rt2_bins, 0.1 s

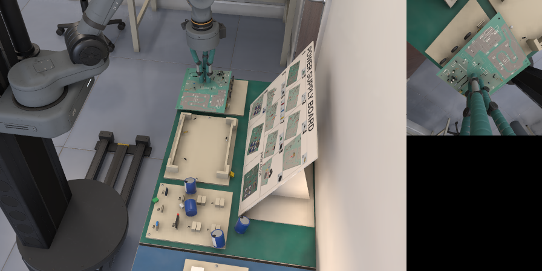R 491 262 836, 5 -1 -100, -1 -100 1, 12. Base. Camera 655 -861 1775, -10 67 -73, 99 15 0

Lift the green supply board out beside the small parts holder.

0 128 128 127 127 128 128 238 128 128 128
